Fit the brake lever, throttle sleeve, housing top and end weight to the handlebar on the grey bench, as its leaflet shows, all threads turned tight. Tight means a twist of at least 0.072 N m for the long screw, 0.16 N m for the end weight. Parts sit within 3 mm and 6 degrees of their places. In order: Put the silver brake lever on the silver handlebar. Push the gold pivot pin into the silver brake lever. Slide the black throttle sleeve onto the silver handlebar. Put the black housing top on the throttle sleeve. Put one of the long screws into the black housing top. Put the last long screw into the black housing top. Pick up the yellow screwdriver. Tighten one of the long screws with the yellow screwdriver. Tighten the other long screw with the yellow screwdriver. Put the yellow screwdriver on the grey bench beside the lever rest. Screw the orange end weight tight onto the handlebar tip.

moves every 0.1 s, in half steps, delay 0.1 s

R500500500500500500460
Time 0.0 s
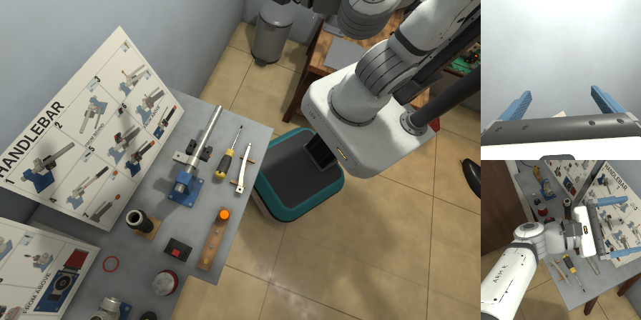C568 R505559360420506559557535574110e626521368

R500516494504496493460
R499544482510488483460
R498572469517478470460
R494592462524472460460
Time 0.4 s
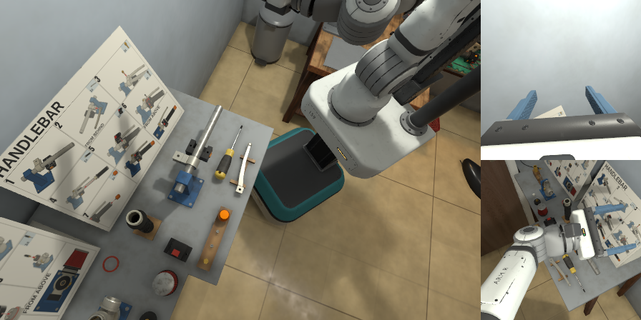C568 R504567356416512553554523581081e626521368

R492600458527468455460
R492602457528464453462
R492600457526462453500
R494598458525462456500
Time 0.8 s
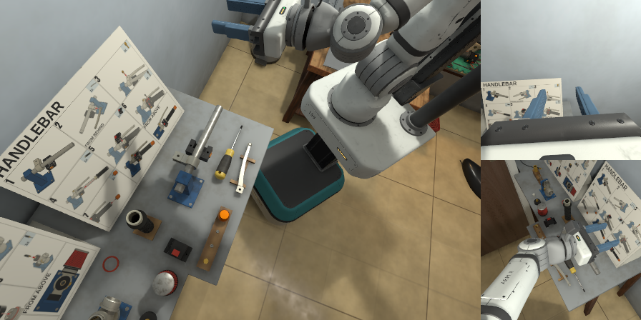C568 R502589347412532535534489594045e621520365

R496598457525460456500
R501596458525458458500
R506594461522456459500
R509596460520454459500
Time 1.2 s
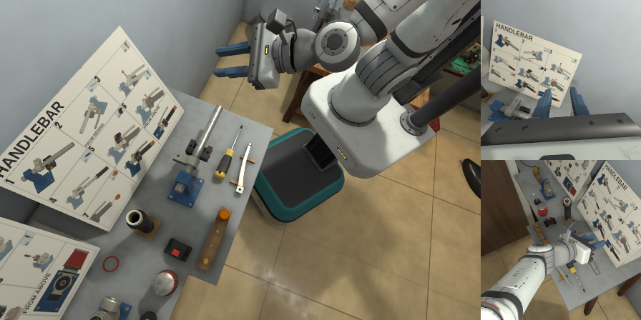C568 R502610338418554517497466594034e614519361

R514596461518452462500
R518596462516450462500
R525594464512448463500
R530594465509446464500
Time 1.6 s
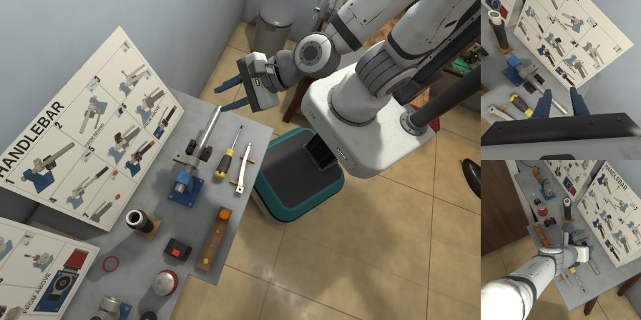C568 R506631329433574498454461580034e604520356

R534590467503446466500
R539586470500450469500
R544584471498452471500
R548584472492452473500
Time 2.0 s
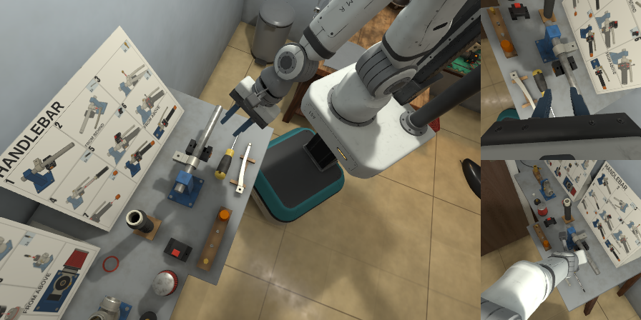C568 R516652322460588476417477551034e590522352

R551582473489452474500
R554578477485456475500
R550568480485464477500
R537552485489474482500
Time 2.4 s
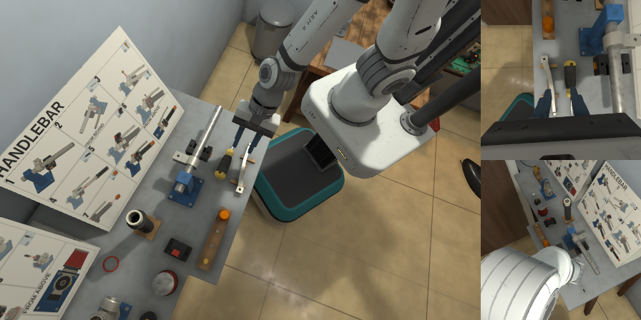C568 R525666318483590460404494528034e571528350

R524532489492484488500
R511514495
R504504501
hold
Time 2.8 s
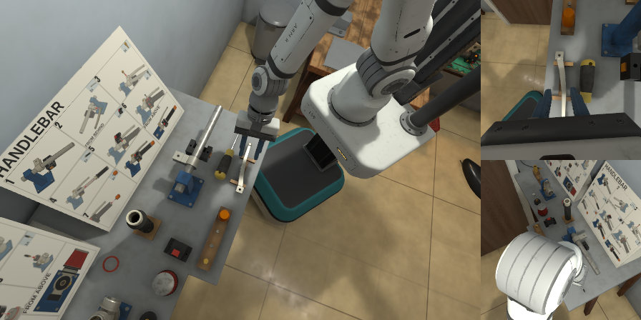C568 R528671316491589456402500521034e565531349

hold
R496508495
R493514490500498500500
R492518488
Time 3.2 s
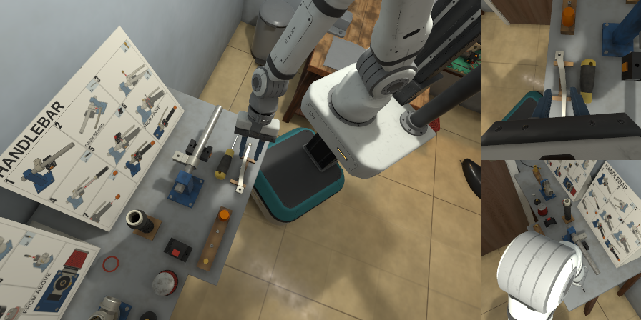C568 R527672315491589456402500520034e563532348

R492518488
R494526485
R493536483501498502500
R494538485
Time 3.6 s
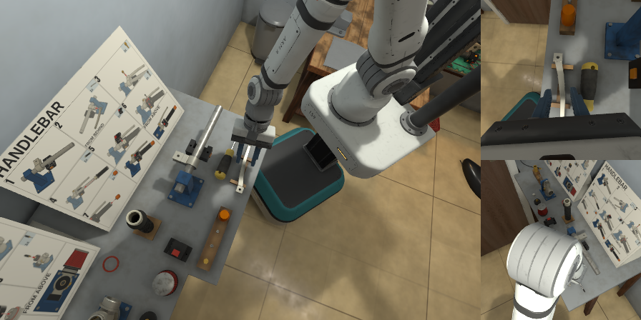C568 R526678312491589456402500520034e557537345

R497534488
R500526492
R498518494
R499510496
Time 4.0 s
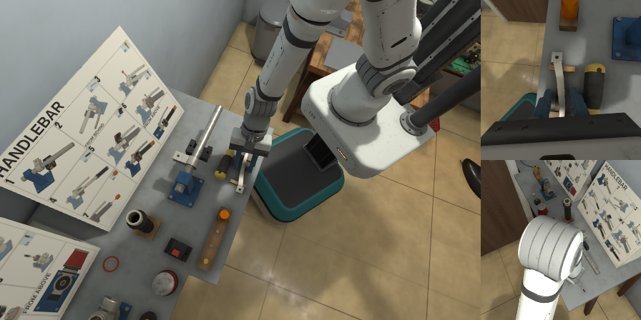C568 R525684310491589456402499519034e552541342

hold
hold
R500500500500500500466
hold
R500500500
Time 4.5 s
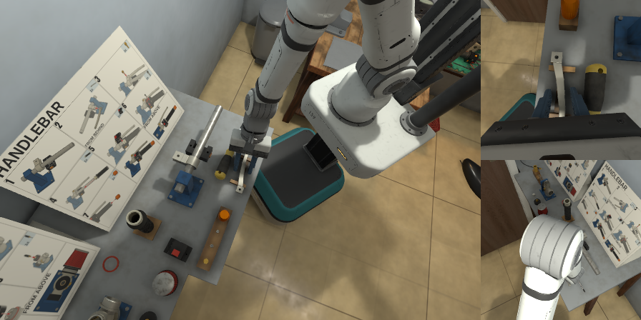C568 R525685310491589456402499519029e551542341

hold
hold
hold
hold
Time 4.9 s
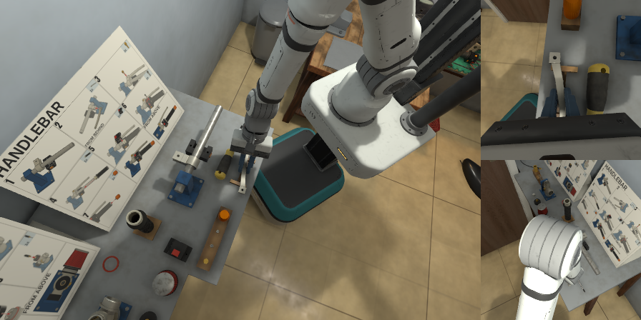C568 R526685309491589456402500520013e551542341

hold
R490478503
R488456503
R479432506
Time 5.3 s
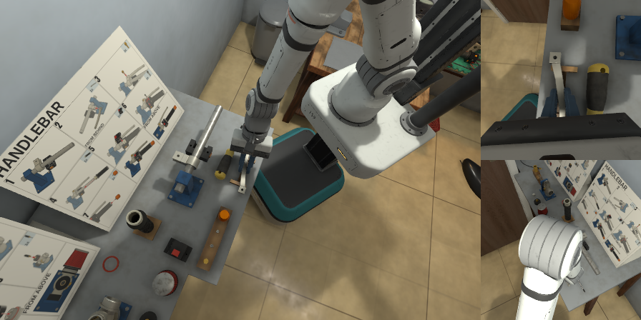C568 R525680310491589456402499520012e555538343

R470420511498500501500
R452414516
R440416523
R429420528
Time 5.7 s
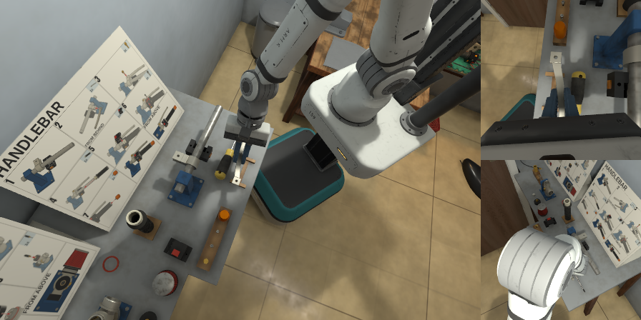C568 R518665313490589455402499520011e567530350

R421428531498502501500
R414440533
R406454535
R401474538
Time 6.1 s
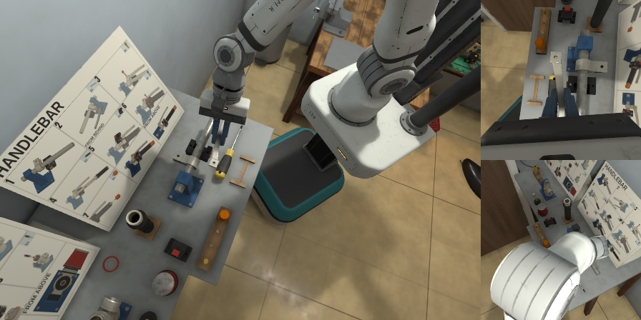C568 R500650320490589455402499520011e567530354

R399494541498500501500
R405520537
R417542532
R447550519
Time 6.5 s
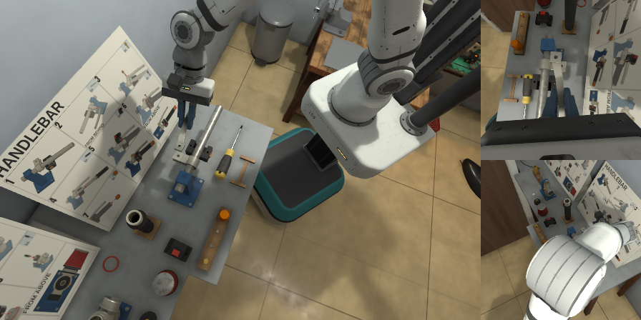C568 R480651328491588454402500520011e553539357

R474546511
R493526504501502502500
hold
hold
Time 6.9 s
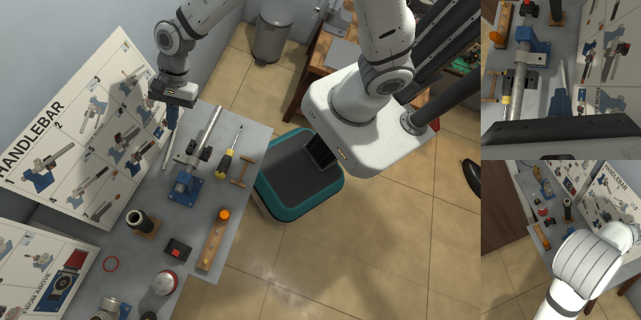C568 R474658330490588454402500521000e548543358

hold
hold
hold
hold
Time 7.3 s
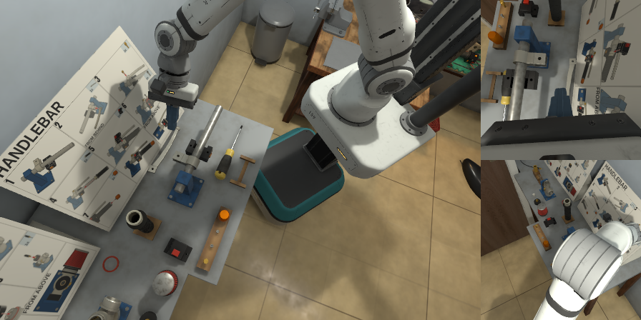C568 R474658330490588454402499521000e548543358

R503504510501504504522
R506510521504508505500
R512518534507512509500
R514528542508514512500
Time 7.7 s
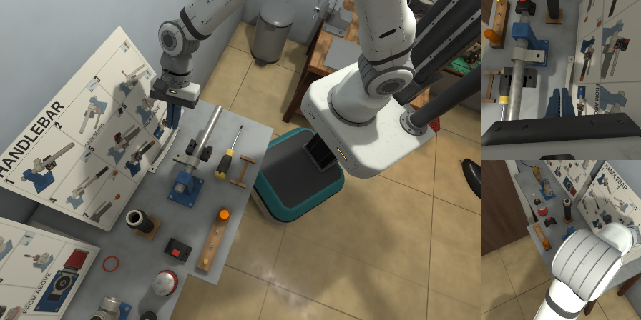C568 R475660333485589456403496525012e549541359

R515538546508516514500
R514546544510518514500
R510548535510516512500
R507544525507512510500
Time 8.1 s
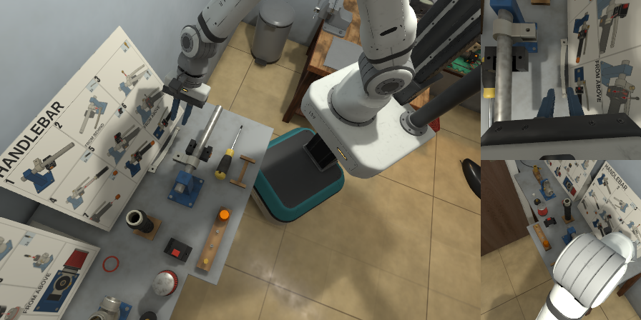C568 R478670343470589465408483537022e549542361

R502536516504508505500
R500524506502504501500
R498512499
R499504498
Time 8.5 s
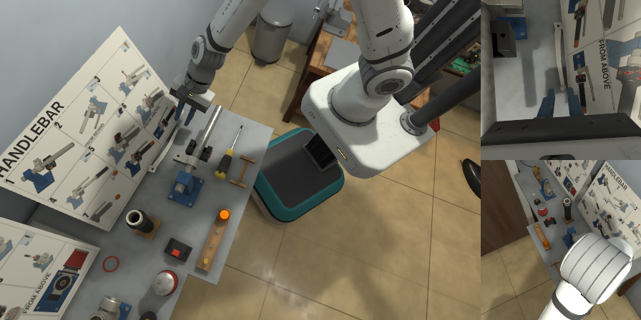C568 R478675345467589468410480540022e546544361

hold
hold
hold
R497502497
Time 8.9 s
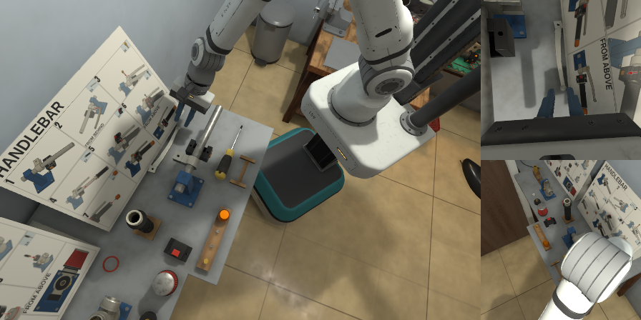C568 R478675345467589468410480540022e546544361

R496506495
R495510495
R495510497
R495510497
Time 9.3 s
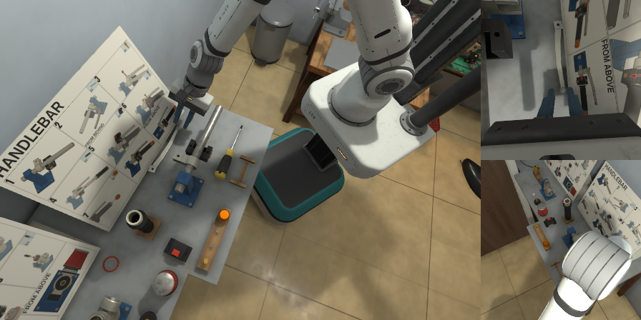C568 R477677344467589468410480540022e544546361

R496510495
R496508495
R495508497
R495510497
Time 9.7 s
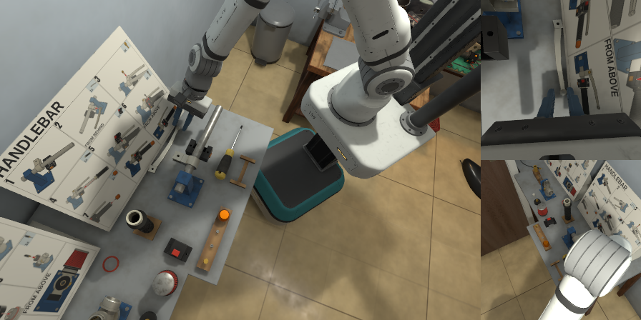C568 R476679343467589468410480540022e542547360

R497510497
R497510497
R497510497
R497510497
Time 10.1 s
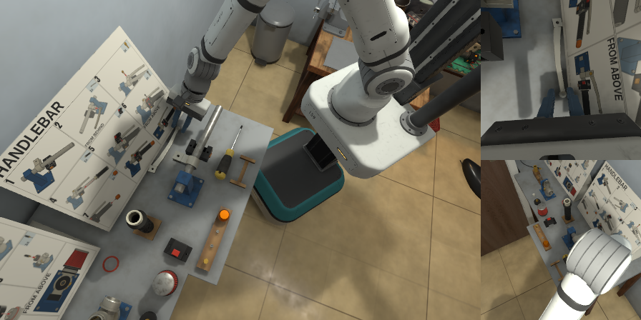C568 R475682342467589468410480540022e541549360

R499506496499498498500
R500500500500500500500
R500500500500500500500
hold
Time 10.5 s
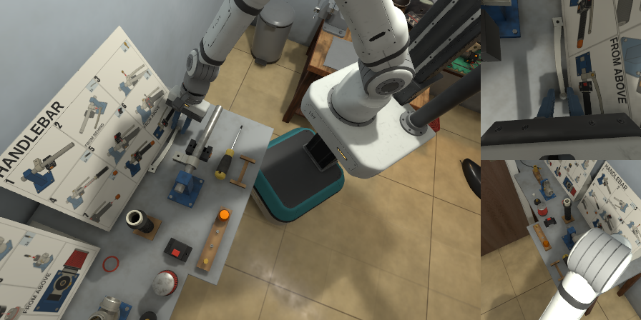C568 R475682342467589468410481539022e540549360

hold
hold
hold
R500500500499500498500
R503502497498500494500
